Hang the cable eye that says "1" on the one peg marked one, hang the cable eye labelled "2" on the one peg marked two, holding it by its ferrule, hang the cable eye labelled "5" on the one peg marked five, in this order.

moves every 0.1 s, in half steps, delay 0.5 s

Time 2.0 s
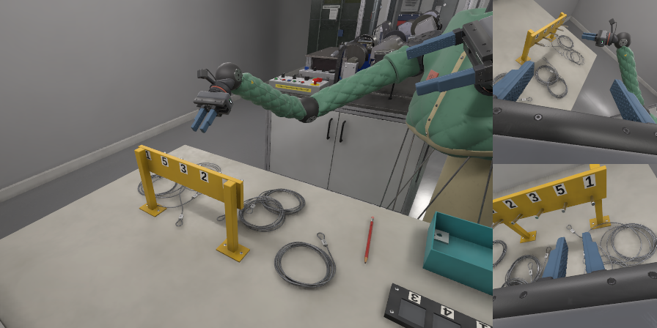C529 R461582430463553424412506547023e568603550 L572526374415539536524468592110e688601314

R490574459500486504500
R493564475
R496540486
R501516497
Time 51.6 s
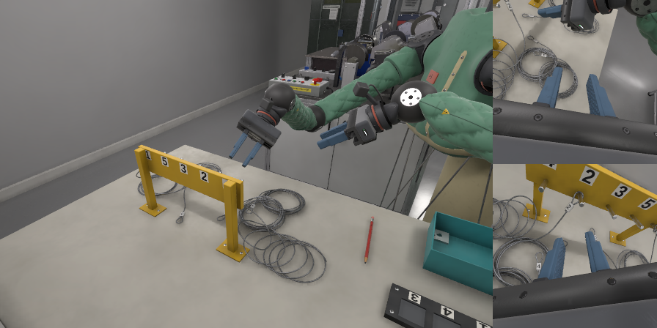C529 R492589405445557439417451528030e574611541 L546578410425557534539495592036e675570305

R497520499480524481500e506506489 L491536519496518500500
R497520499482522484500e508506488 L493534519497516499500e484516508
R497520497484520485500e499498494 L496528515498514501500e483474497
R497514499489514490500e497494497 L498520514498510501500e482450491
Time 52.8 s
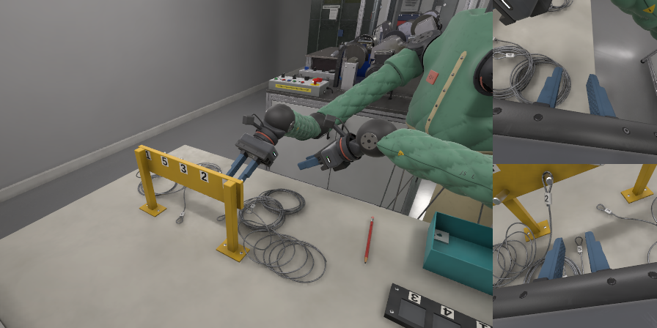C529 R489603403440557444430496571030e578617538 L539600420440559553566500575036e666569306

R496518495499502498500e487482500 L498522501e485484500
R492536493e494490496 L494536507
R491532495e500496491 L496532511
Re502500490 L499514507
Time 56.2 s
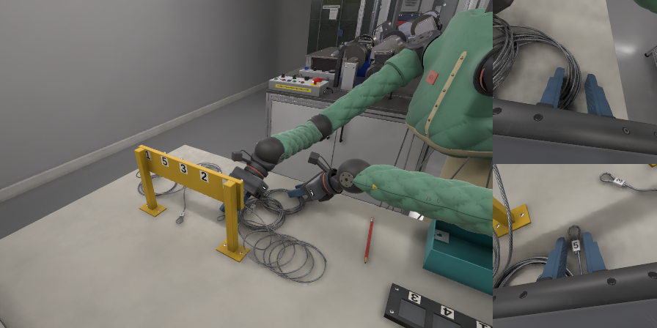C529 R483626398442561446432500574011e579618534 L534626424442560555569500573010e656568308

R501476502e482472499
R502452504e468450508
R499430507e468448506
R498422510499498503500
R495416513493496508500
R491414518485494511500
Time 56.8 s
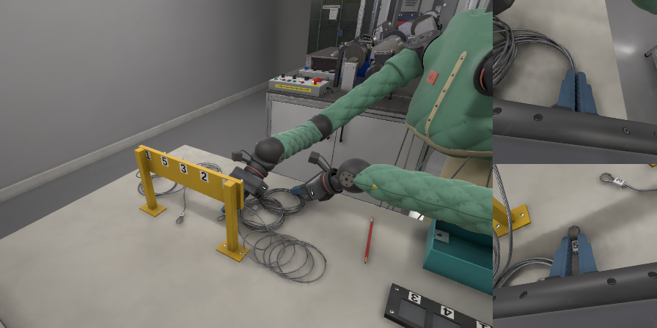C529 R484626398442561446432500574010e578617535 L534626424442560555569500573003e656568308

R486418526481492516500
R481420531479490516500
R478430539479490516500
R476440542479492516500
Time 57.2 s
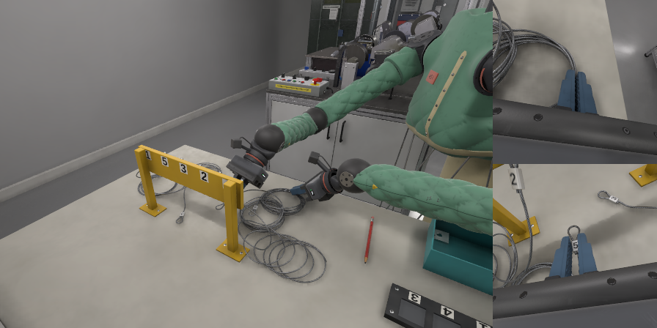C529 R483613399441560445432500573010e573609538 L534626424442560555569500573003e656568308

R475452545480492518500
R474460543480492518500
R472468544480492518500e510518526
R472476539477492517500
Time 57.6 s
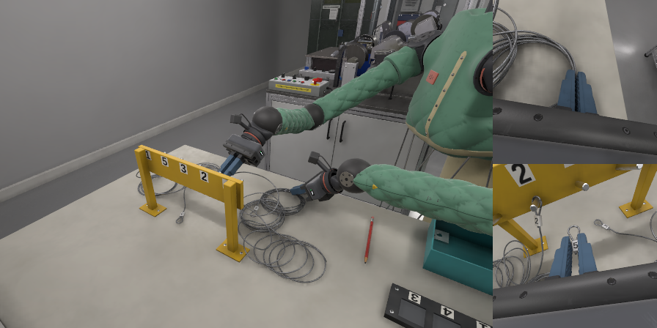C529 R480599403439548436428502570010e572608545 L534626424442560555569500573003e656568308

R474484534477492517500
R474488530478492519500
R476494520480492518500
R476498515480492518500
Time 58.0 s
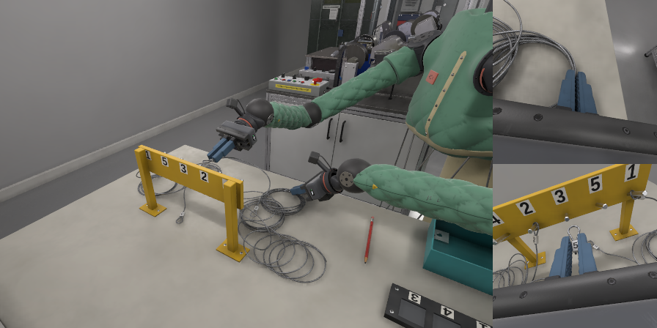C529 R473588413439529426423502564010e573611556 L534626424442560555569500573003e656568308

R480498505480492518500
R481504498481494516500
R481508487487496510500
R483512477
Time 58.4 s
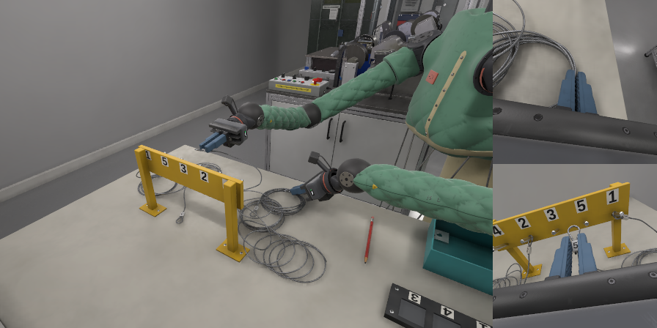C529 R468586419441509420420502560010e573612562 L534626424442560555569500573003e656568308

R492506482
hold
hold
hold
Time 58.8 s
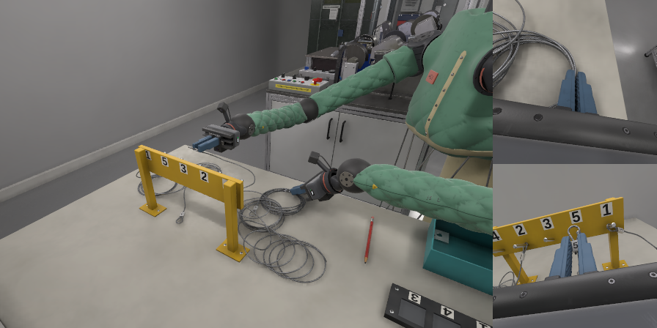C529 R462587419445491417417500556010e569604565 L534626424442560555569500573003e656568308

R504496500 L501500502
hold
R502500495
R499506487498500501500
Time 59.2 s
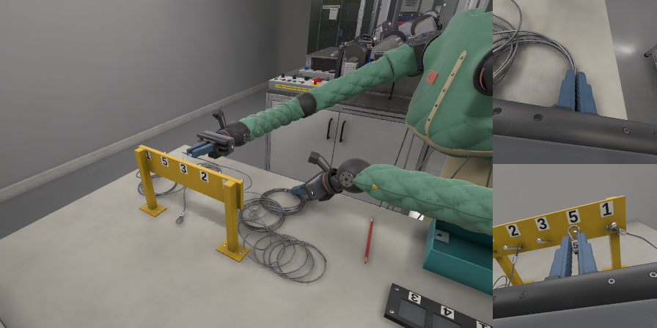C529 R460588417445490417417500555010e568601563 L534626424442560555569500573003e656568308

R495508480496500502500
R492510477
R488510475
R486512474
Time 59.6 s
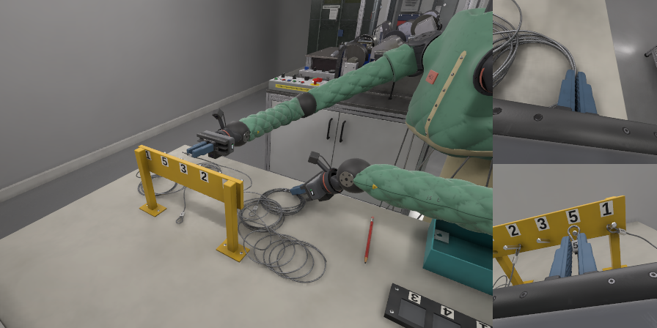C529 R460588417445490417417500555010e567600563 L534626424442560555569500573003e656568308

R486512475
R488512475
R491510480
hold
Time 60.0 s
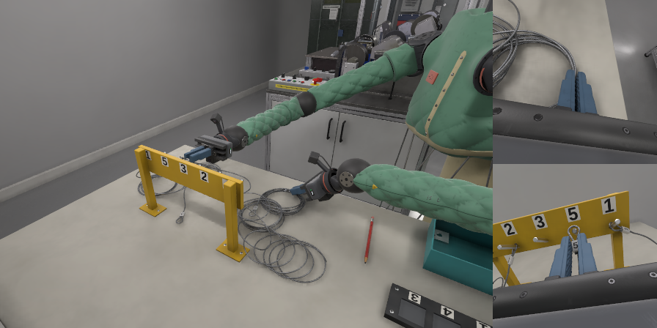C529 R458591412445488417417500555010e565596558 L534626424442560555569500573003e656568308

hold
hold
hold
hold
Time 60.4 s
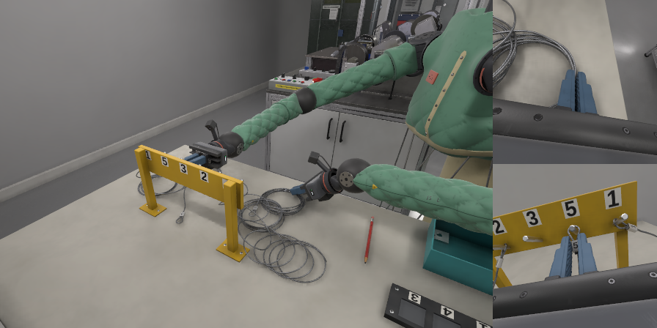C529 R454594407445489417417500555010e563591551 L534626424442560555569500573003e656568308

R508498498
R508498498
hold
hold
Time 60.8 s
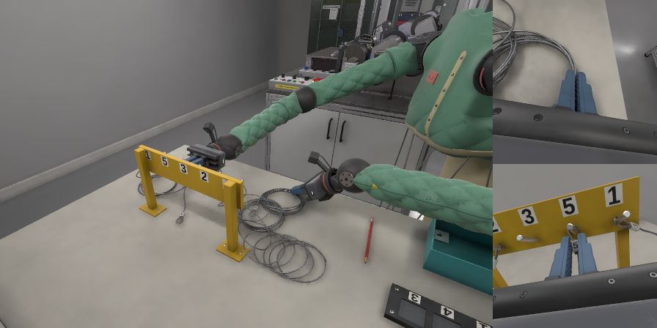C529 R453595406445489417417500555010e563591551 L534626424442560555569500573003e656568308

R504498500500500500540 L501500502499500498533
R504498500500500500540
R505496502500500500540
R505496502500500500520
hold
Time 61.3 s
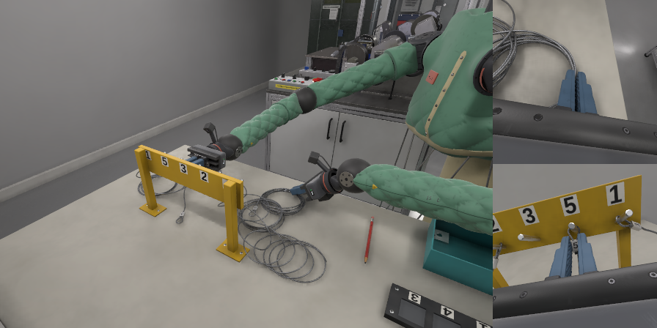C529 R454595406445489417417500555010e563591550 L534626424442560555569500573003e656568308

hold
L503496503
hold
hold
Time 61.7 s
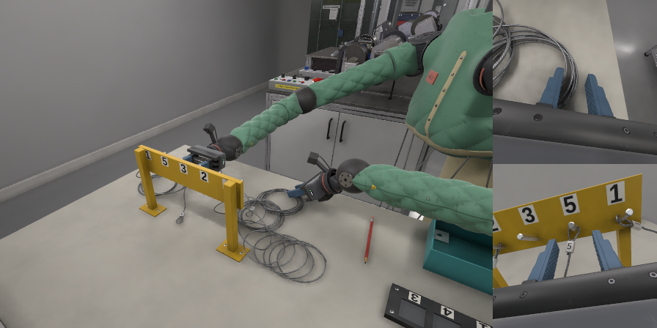C529 R454595406445489417417500555058e563591551 L534627423442560555569499573036e656568308

hold
hold
hold
R505496502
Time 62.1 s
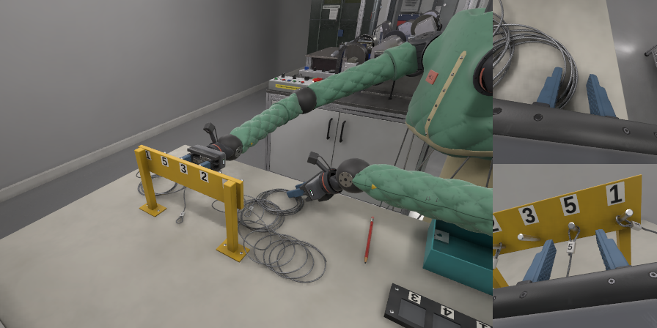C529 R454595406445489417417500555058e563591550 L534626424442560555569499573036e656568308

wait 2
R507494506 L503492501
R519484522 L504474500
R533470542 L506450499500498500500
R544456557503502497500 L511426495498490501500
R547446560506506495500e542590529 L516412486499482503500
R544446552513510490500e549594497 L522410476501476502500
R534444546520514486500e542570476 L527412468500472500500
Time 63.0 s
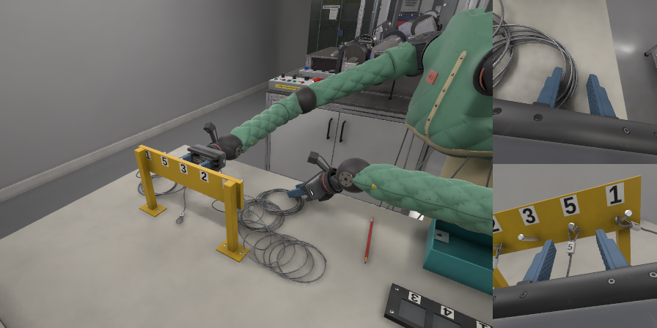C529 R455594407445489417417500555058e564593553 L534625423442560555569499573036e656567308

R528442542525516482500e524538471 L531416463500472500500
R521442545525518482500e504506480 L532422465500474500500
R520438539525518482500e481474493 L533432467500476500500
R518438534523518483500e468450502 L530444470500480500500
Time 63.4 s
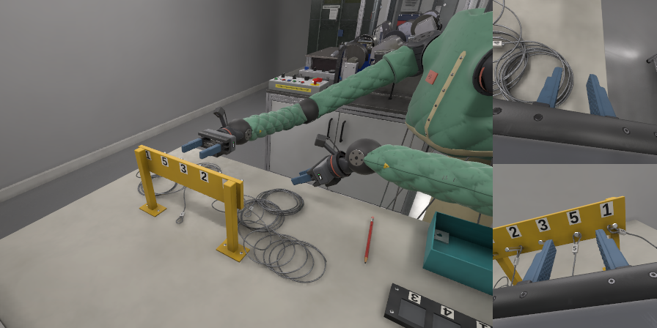C529 R463585419441496419419501559058e573612560 L537609420436560548560500580036e662561306

R514440526519516484500e466444498 L520464482
R511454519516512486500 L508484494
R507472510
R503488503504502498500
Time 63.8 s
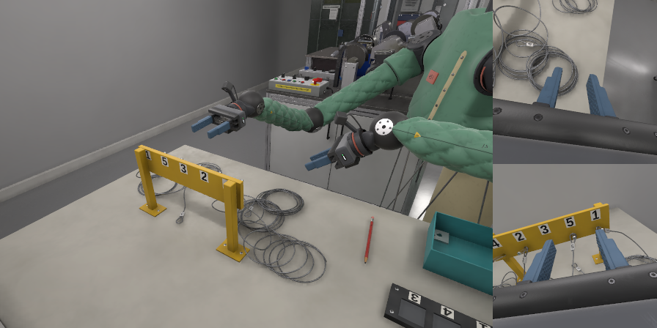C529 R467574428433517428427499568058e576616558 L544593413428560535544500590036e671553303

L502498504
hold
hold
hold
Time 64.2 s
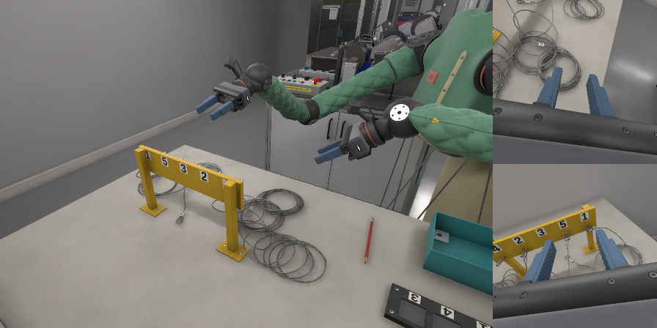C529 R469564432429531436433498574058e571608559 L546589410427560532540500592036e674550303

hold
R499496503
hold
hold
hold
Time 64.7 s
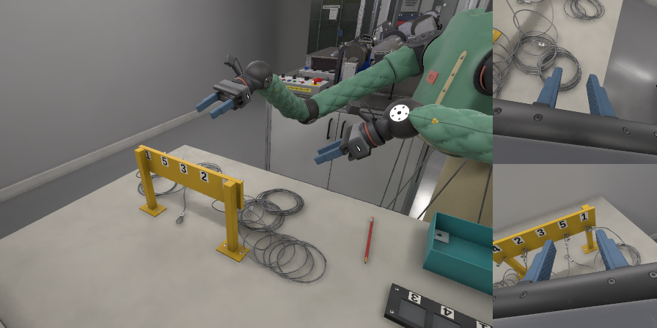C529 R469564432429531437433497574058e571607559 L546589410427560532540500592036e674550303

hold
hold
hold
hold
hold
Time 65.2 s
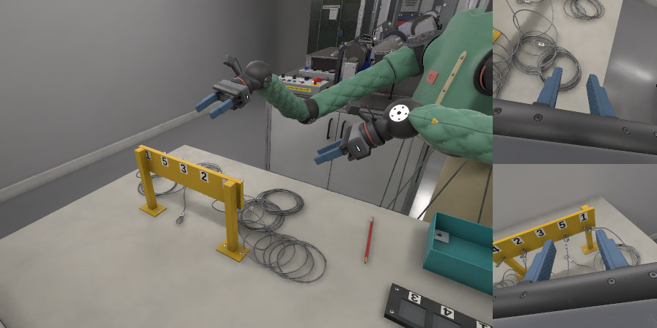C529 R469564432429531437433497574058e570607559 L546589410427560532540500592036e674550303

hold
hold
hold
hold
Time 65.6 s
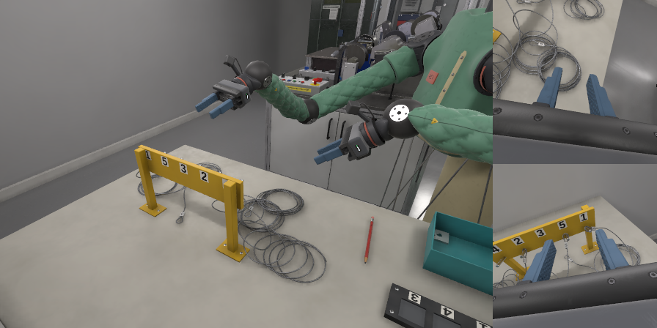C529 R469564432429531437433497574058e570607559 L546589410427560532540500592036e674550303

hold
hold
hold
hold
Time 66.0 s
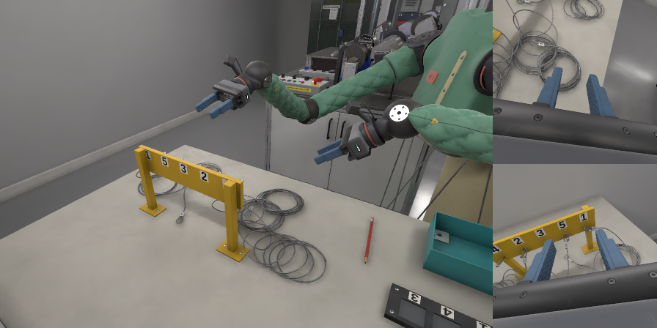C529 R469564432429531437433497574058e570607559 L546589410427560532540500592036e674550303

done
